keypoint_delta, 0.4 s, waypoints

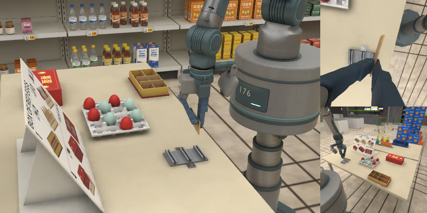R 124 576 1094, 0 100 0, 98 0 18, 2. Base. Camera 673, 1 43 90, 100 -2 0

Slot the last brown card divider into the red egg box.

R444496647505500509496500495 B500500500
